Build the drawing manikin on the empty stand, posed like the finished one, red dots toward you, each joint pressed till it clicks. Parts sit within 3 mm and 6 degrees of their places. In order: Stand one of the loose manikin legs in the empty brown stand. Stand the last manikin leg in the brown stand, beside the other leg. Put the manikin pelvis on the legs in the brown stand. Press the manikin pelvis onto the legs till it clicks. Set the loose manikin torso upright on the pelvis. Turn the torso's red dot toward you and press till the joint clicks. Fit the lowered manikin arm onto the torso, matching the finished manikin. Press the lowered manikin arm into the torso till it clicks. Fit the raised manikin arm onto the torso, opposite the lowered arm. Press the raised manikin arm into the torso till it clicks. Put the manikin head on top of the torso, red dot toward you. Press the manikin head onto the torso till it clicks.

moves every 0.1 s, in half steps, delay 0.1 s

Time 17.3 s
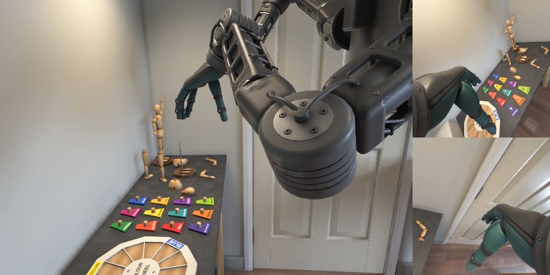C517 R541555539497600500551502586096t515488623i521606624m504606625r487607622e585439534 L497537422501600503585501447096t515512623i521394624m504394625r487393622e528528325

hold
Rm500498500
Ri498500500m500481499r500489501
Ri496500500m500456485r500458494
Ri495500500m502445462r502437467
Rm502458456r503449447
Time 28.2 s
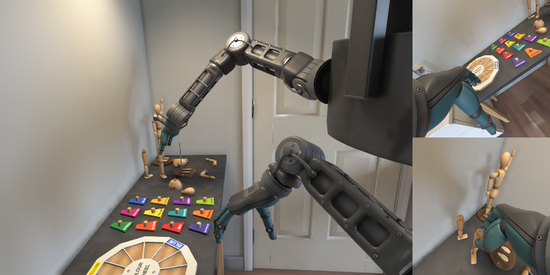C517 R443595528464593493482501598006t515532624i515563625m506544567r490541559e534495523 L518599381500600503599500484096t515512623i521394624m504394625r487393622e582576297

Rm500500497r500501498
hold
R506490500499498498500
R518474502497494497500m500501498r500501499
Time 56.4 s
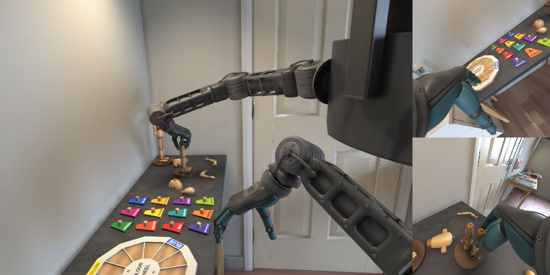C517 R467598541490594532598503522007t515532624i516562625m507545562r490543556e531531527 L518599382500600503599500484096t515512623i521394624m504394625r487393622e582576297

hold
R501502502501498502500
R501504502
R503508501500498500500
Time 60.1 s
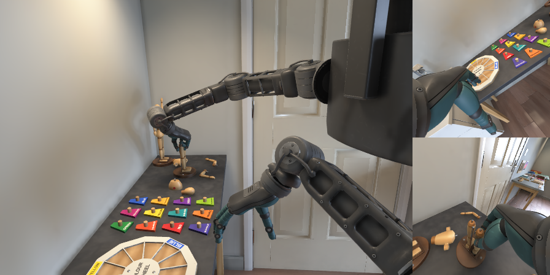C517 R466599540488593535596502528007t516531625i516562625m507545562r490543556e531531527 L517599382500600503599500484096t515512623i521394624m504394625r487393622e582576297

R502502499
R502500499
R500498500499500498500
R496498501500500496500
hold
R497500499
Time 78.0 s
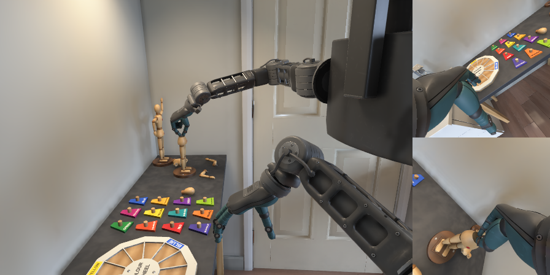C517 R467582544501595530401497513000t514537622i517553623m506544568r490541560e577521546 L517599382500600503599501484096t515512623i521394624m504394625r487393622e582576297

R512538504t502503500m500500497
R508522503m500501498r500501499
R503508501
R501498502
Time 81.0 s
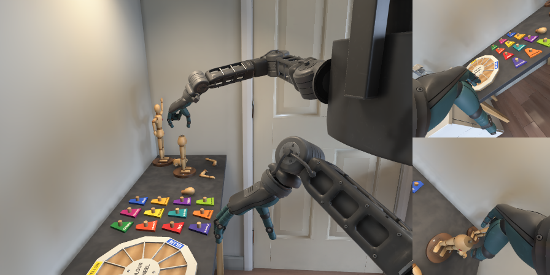C517 R467571542503595531401499513039t515509624i515584625m506543574r490540566e576509545 L518599382500600503599500484096t515512623i521394624m504394625r487393622e582576297

Re495466493
R501502502500500500500e495464491
R500502500e494460489
Re491462488
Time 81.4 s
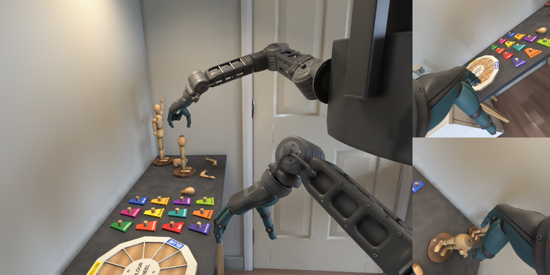C517 R467571543503595530401499514039t515509624i515584625m506543574r490540566e574501543 L518599382500600503599500484096t515512623i521394624m504394625r487393622e582576297

R501500502e491458486
R501500502e489454483
R503502501e488454481
Re488458481
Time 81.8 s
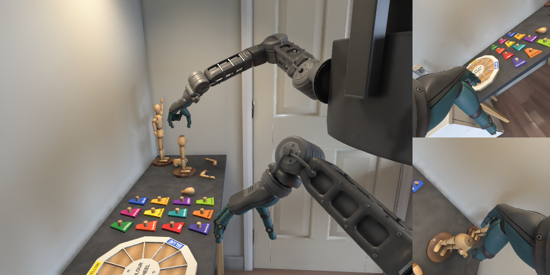C517 R467571542503595531401499513039t515509624i515584625m506543574r490540566e572492540 L518599382500600503599500484096t515512623i521394624m504394625r487393622e582576297

hold
hold
hold
R486498525
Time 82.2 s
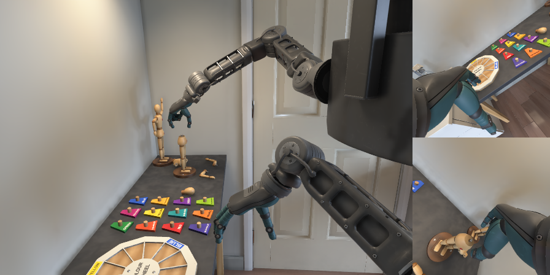C517 R467571542503595531401499513039t515509624i515584625m506543574r490540566e571489538 L518599382500600503599500484096t515512623i521394624m504394625r487393622e582576297

R470498550
R464504575497502499500
R469514582494506500500
R484516564486514503500
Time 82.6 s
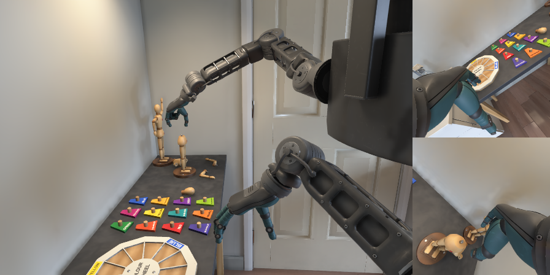C517 R461571553504596529401499514039t515509624i515584625m506543574r490540566e567494540 L517599382500600503599501484096t515512623i521394624m504394625r487393622e582576297

R494512536479522506500
R498506518475528507500
R499506515474530505500
R499504513474532505500
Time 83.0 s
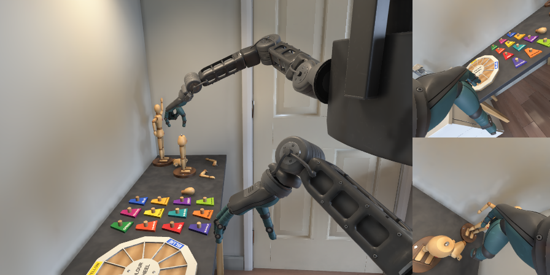C517 R460574560503599514405499530039t515510624i515584625m506543574r490540566e566498541 L518599382500600503599500484096t515512623i521394624m504394625r487393622e582576297

R500504513474530505500
R500506513474530505500
R501506515474530505500
R500508513474532505500
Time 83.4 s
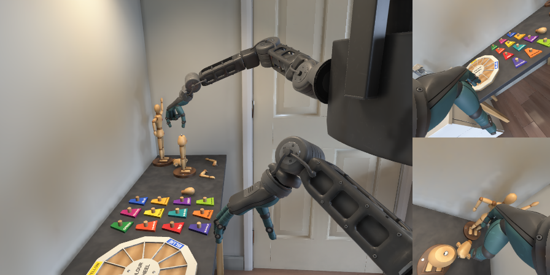C517 R460575562500600494413503549039t515510624i515584625m506543574r490540566e566500541 L518599382500600503599500484096t515512623i521394624m504394625r487393622e582576297

R502508512476532505500
R502508512476532505500
R502506512476530505500
R502508512476530505500
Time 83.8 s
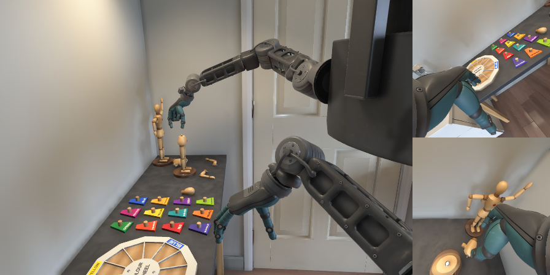C517 R460576564493597477426511566039t515510624i515584625m506543574r490540566e566502542 L518599382500600503599500484096t515512623i521394624m504394625r487393622e582576297

R502508512476532505500
R502508510475532503500
R502508510475532503500
R504510509475532503500
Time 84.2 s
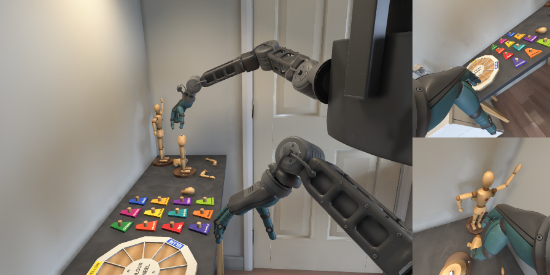C517 R460577566484591463442522578039t515510624i515584625m506543574r490540566e566503542 L518599382500600503599500484096t515512623i521394624m504394625r487393622e582576297

R504510511475532503500
R504510509477532502500
R504510509477534502500
R505510507477534502500
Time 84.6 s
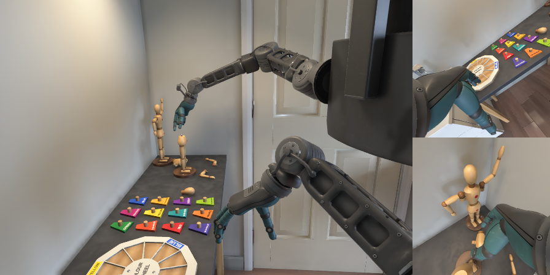C517 R460579568472583452460535585039t515510624i515584625m506543574r490540566e566504542 L518599382500600503599500484096t515512623i521394624m504394625r487393622e582576297

R505510507477532502500
R505510509477532502500
R503510507477532500500
R503510507477534500500
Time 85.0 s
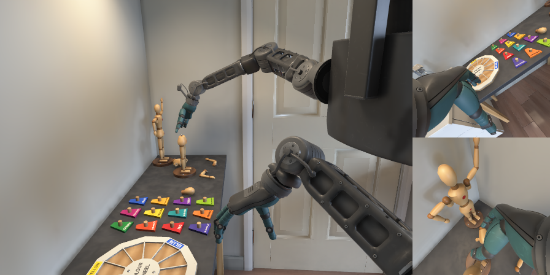C517 R460581569459574447479549585039t515510624i515584625m506543574r490540566e566505543 L518599382500600503599500484096t515512623i521394624m504394625r487393622e582576297

R505510507477534500500
R505510507477534500500
R505510507478532500500
R504512505478532500500
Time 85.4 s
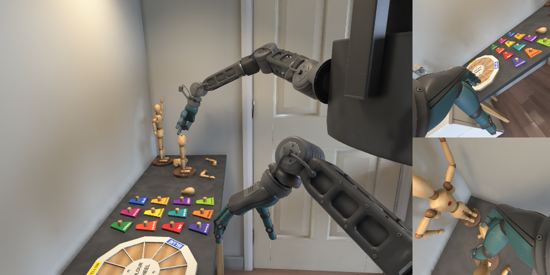C517 R460582571446565446498563577039t515510624i515584625m506543574r490540566e565506543 L518599382500600503599500484096t515512623i521394624m504394625r487393622e582576297

R506512504478534500500
R505510502478534500500
R503510503478534500500
R503510503478534498500
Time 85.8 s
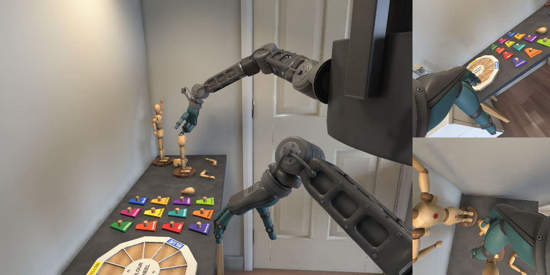C517 R461584572434556451515575565039t515510624i515584625m506543574r490540566e565506543 L518599382500600503599500484096t515512623i521394624m504394625r487393622e582576297

R503512503478534498500
R503510503478532498500
R503510503478532498500
R503510503478534498500
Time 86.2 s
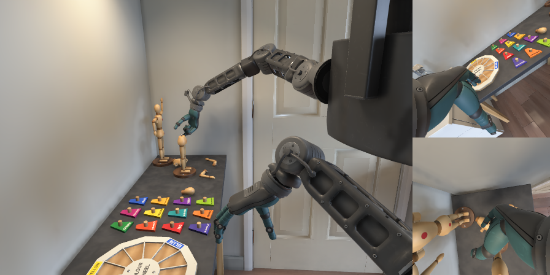C517 R461586573424550459529584546039t515510624i515584625m506543574r490540566e565506543 L518599382500600503599500484096t515512623i521394624m504394625r487393622e582576297

R504512500478534498500
R504510500478534498500
R503510501480534497500
R503510501480534497500
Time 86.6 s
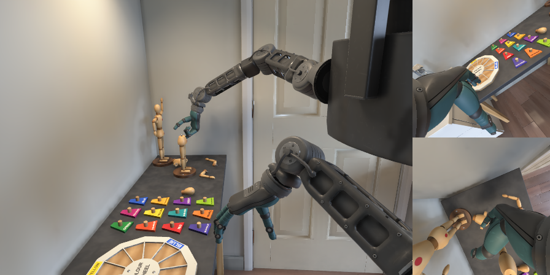C517 R462588574416545471539589524039t515510624i515584625m506543574r490540566e564507543 L518599382500600503599500484096t515512623i521394624m504394625r487393622e582576297

R502510499478534498500
R502510499477532496500
R502510499480530497500
R500506500489520498500
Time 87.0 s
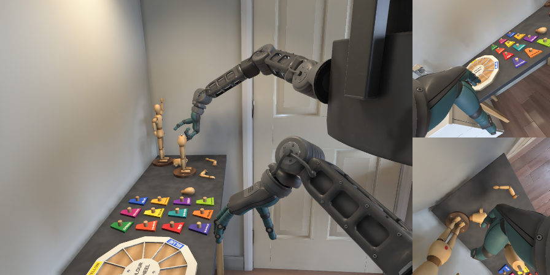C517 R462590574411543484544590499039t515510624i515584625m506543574r490540566e564507543 L518599382500600503599500484096t515512623i521394624m504394625r487393622e582576297

hold
hold
R500498500500500500500
R500500500
R500500500497502499500
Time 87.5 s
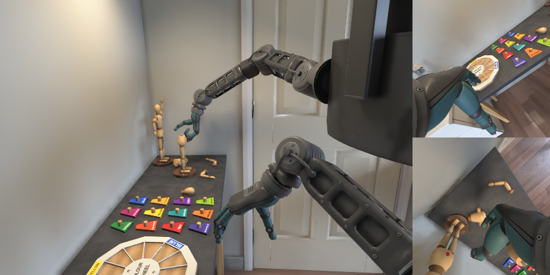C517 R462590574411543488544589493039t515510624i515584625m506543574r490540566e564507543 L518599382500600503599500484096t515512623i521394624m504394625r487393622e582576297

R500504500490512497500
R500506500484526497500
R502510499480532497500
R501510497477534496500
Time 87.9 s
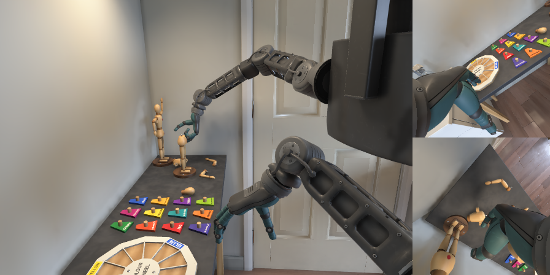C517 R462591575410544495544588481039t515510624i515584625m506543574r490540566e563508542 L518599382500600503599500484096t515512623i521394624m504394625r487393622e582576297

R502510499477534496500
R499508498479534495500
R499508498479534495500
R499508498477534496500
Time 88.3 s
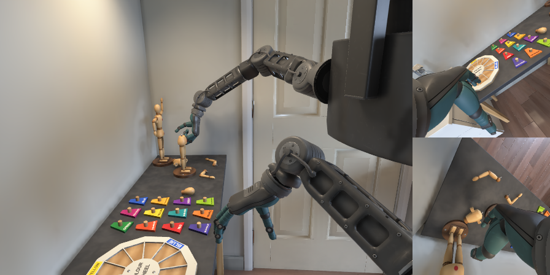C517 R462593575412547509539582457039t515510624i515584625m506543574r490540566e562508542 L518599382500600503599500484096t515512623i521394624m504394625r487393622e582576297

R499510498476534494500
R499510498478532493500
R499510498479532495500
R499508498479534495500
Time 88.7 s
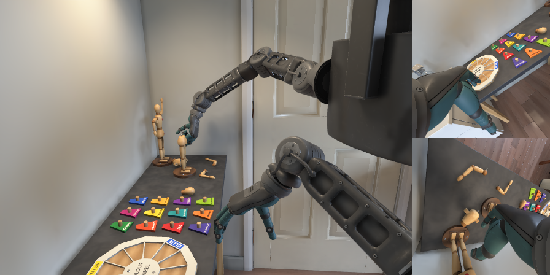C517 R462595575417552521529572436039t515510624i515584625m506543574r490540566e561510542 L518599382500600503599500484096t515512623i521394624m504394625r487393622e582576297

R499508498476534494500
R497508499476532494500
R497508499479532495500
R497508499479532495500
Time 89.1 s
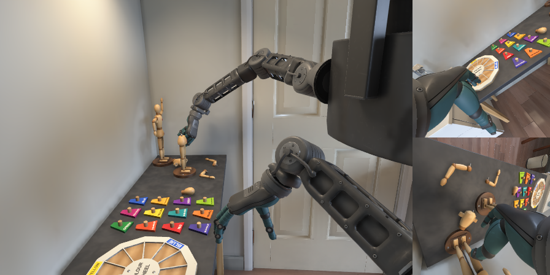C517 R462598575426560530514559420039t515510624i515584625m506543574r490540566e560511542 L518599382500600503599500484096t515512623i521394624m504394625r487393622e582576297

R499508496477532496500
R499508496476534494500
R497508499478534493500
R496508500476532494500
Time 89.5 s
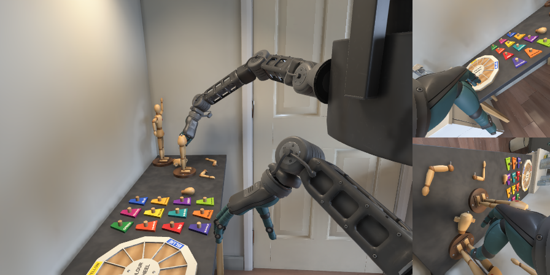C517 R462599575436568536496544410039t515510624i515584625m506543574r490540566e559513542 L518599382500600503599500484096t515512623i521394624m504394625r487393622e582576297

R495508498477532496500
R497510497477532496500
R497508499477532496500
R497508499476532494500
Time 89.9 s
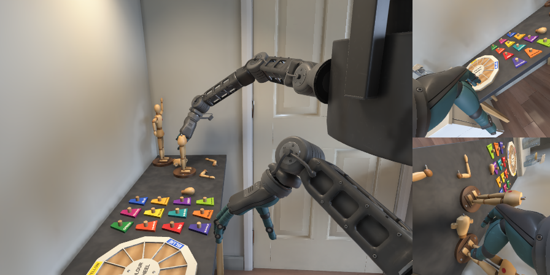C517 R461602575447576537476529407039t515510624i515584625m506543574r490540566e558515542 L518599382500600503599500484096t515512623i521394624m504394625r487393622e582576297

R497508497476532494500
R495508498477532496500
R495508498477532496500
R495508498476532494500
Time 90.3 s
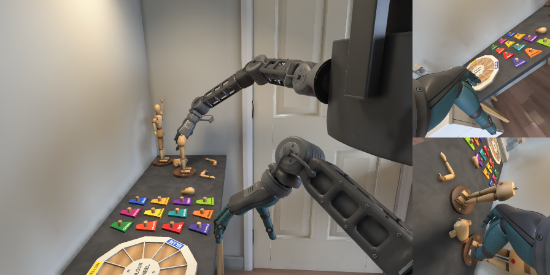C517 R461603574457584534456514411039t515510624i515584625m506543574r490540566e557518542 L518599382500600503599500484096t515512623i521394624m504394625r487393622e582576297

R497510497476532494500
R496512495477532496500
R492522490480526497500
R489536483484520497500
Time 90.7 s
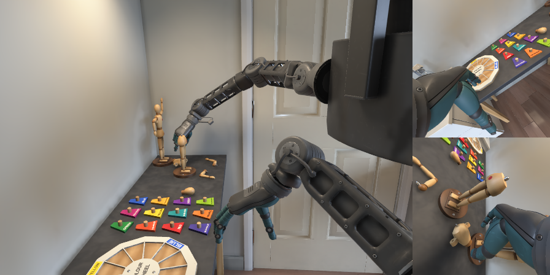C517 R460606573467590528438502422039t515510624i515584625m506543574r490540566e556521542 L518599382500600503599500484096t515512623i521394624m504394625r487393622e582576297

R484548480493512498500
R484548485
R488530492
hold
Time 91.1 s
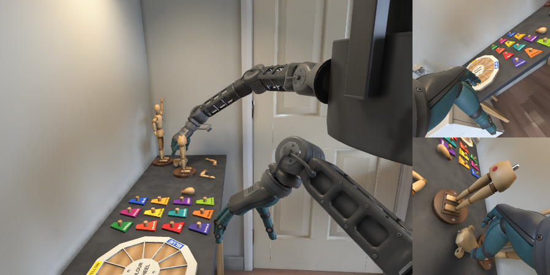C517 R457615570470592525432498426039t515510624i515584625m506543574r490540566e554529541 L518599381500600503599500484096t515512623i521394624m504394625r487393622e582576297

hold
hold
R497514510
R496528517
